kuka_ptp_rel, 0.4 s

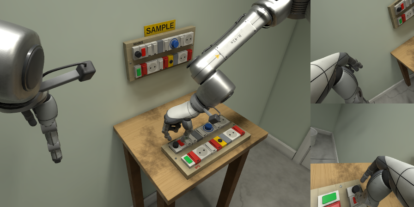R joints 111 41 -110 112 -115 32 -112, 523 27 79, 0 0 -100, 71 71 0, 16, tips 15 28 134, 16 74 135, 7 46 80, -11 43 71. L joints 46 90 -9 114 -94 90 -143, 502 365 314, 0 0 -100, -100 0 0, 104, tips 9 10 133, 25 -112 135, 6 -113 135, -11 -113 131. Torso joints 631. Base. Camera 140 355 605, 67 -43 -60, -56 -83 -2

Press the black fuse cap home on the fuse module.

R: PTP_REL {A1 -1.05, A2 2.02, A3 0.61, A4 3.47, A5 -3.42, A6 1.59, A7 2.42}
L: PTP_REL {A1 -0.22, A2 0.06, A3 0.10, A4 -0.08, A5 0.03, A6 -0.14, A7 -0.12}
